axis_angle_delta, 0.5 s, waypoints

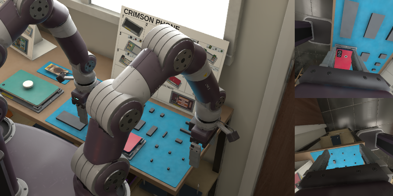R 396 -301 102, 1 0 -100, -100 1 -1, 94. L 361 93 80, 0 -1 -100, 100 -2 0, 50. Base. Camera -397 -586 1066, 63 38 -67, 52 -85 1

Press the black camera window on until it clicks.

right position: 0.0 0.0 0.0; rotation: -0.99 0.10 0.02 0.1; gripper: 9.4
left position: 1.3 3.5 3.2; rotation: 0.95 0.28 -0.11 0.5; gripper: 9.4
